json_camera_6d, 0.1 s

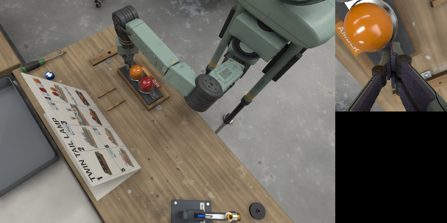R -170 -211 938, -12 41 90, -98 11 -18, 0. Camera 1714, 11 -42 -90
{"arm": {"position": [-0.170, -0.211, 0.938], "rotation": [0.175, 0.903, -0.392, -0.977, 0.111, -0.180], "gripper": 0.000}}

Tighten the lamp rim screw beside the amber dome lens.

{"arm": {"position": [-0.171, -0.211, 0.939], "rotation": [0.175, 0.903, -0.392, -0.977, 0.111, -0.180], "gripper": 0.015}}
